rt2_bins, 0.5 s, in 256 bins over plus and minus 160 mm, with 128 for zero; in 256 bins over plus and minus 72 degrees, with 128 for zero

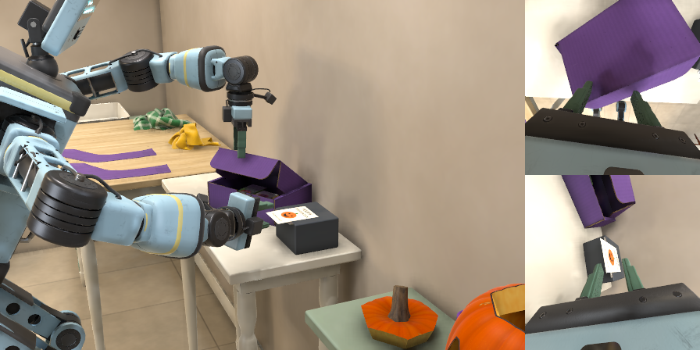R 545 -338 101, 81 55 -21, 25 -1 97, 35. L 596 -40 172, -4 2 -100, -22 -98 -1, 69. Base. Camera 88 -1473 584, 35 88 -30, 93 -38 -2

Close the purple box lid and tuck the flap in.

0 128 128 128 128 128 128 174 118 136 128 143 112 89 94 128 128 128
